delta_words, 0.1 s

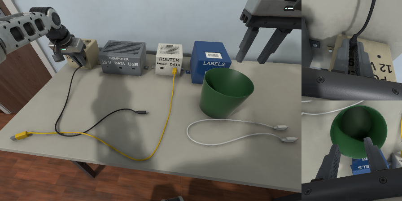R 243 175 304, 0 100 0, -99 0 12, 41. L -307 338 539, 5 94 35, -99 0 13, 11. Base. Head -9 47. Camera 1188, 0 74 68, 100 0 0

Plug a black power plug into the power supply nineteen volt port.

R down 1 away 1 tipaway 0 L right 2 away 9 tipaway 2 close 10 B500500500 E500500
